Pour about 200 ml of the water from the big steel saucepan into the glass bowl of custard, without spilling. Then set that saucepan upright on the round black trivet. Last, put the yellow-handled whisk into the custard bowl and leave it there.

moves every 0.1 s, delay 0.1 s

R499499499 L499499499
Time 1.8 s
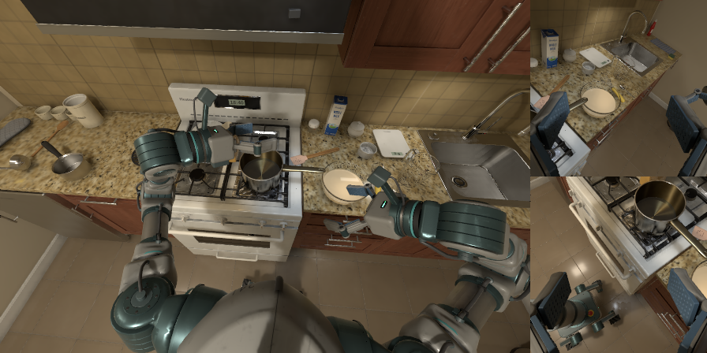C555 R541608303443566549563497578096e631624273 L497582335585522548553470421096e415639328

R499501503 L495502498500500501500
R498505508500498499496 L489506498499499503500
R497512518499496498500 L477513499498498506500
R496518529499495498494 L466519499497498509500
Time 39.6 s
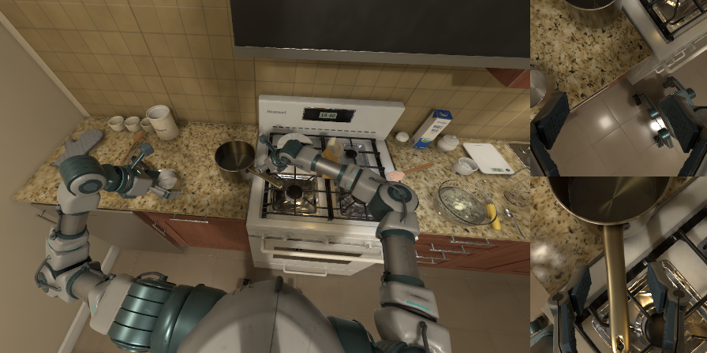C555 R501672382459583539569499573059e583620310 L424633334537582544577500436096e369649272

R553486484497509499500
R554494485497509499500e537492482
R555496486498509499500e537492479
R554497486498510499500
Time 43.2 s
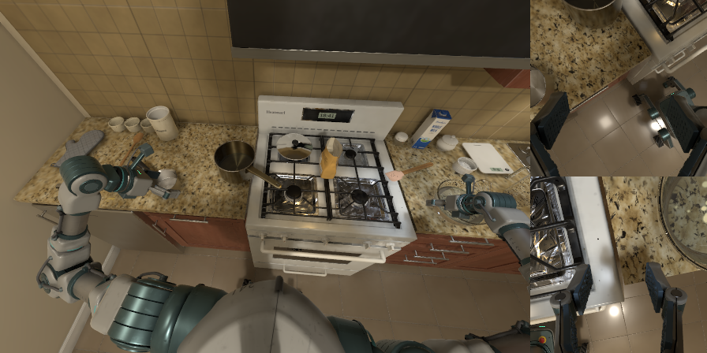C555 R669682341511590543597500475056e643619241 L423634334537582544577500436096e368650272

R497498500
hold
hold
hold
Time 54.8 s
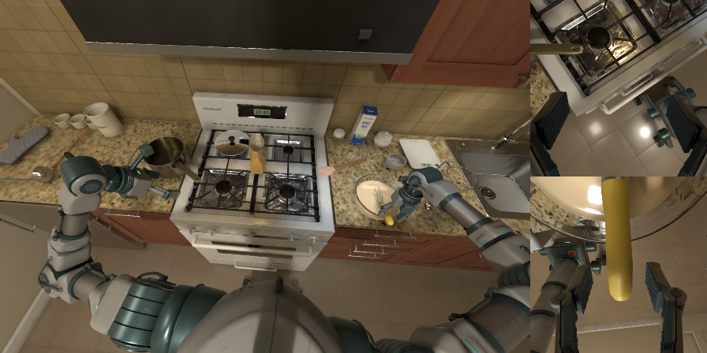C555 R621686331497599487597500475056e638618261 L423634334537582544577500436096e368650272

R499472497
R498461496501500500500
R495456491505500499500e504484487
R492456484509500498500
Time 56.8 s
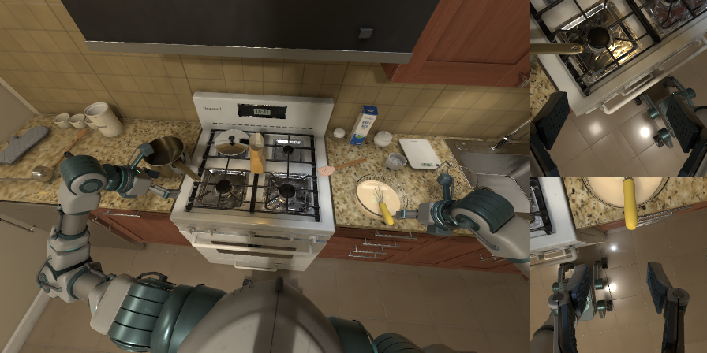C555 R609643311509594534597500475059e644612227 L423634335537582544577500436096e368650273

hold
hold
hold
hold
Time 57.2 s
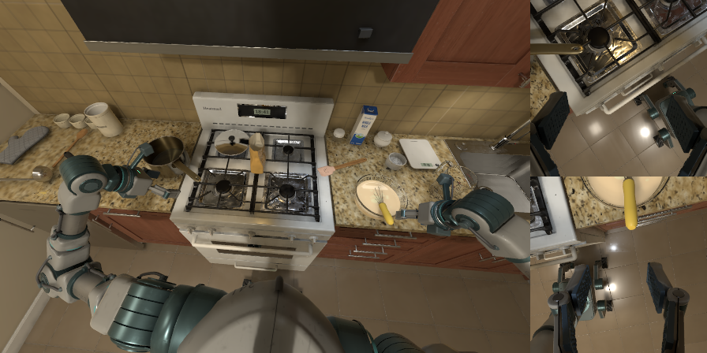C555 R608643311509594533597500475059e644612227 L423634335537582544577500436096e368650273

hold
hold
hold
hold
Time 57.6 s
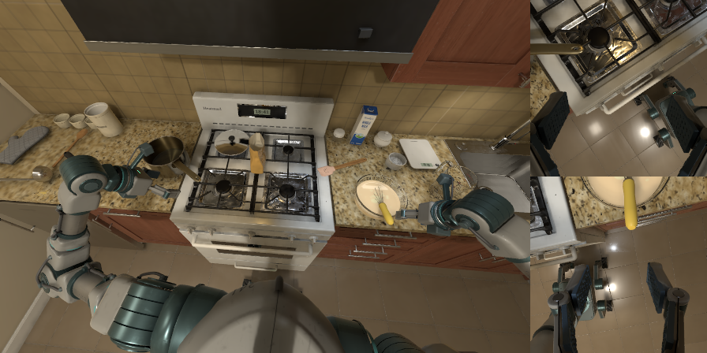C555 R608643311509594533597500475059e644612227 L423634335537582544577500436096e368650273

hold
hold
hold
hold
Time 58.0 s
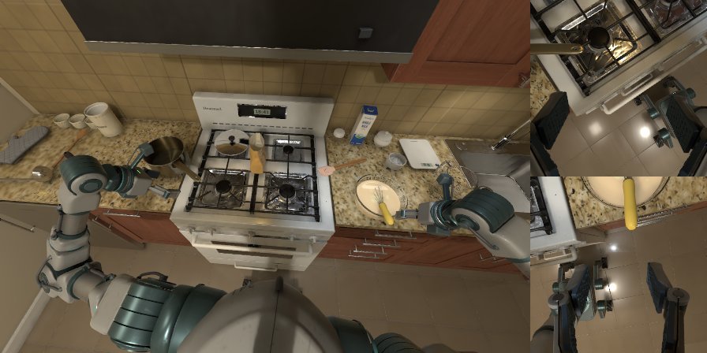C555 R608643311509594533597500475059e644612227 L423634335537582544577500436096e368650273

done
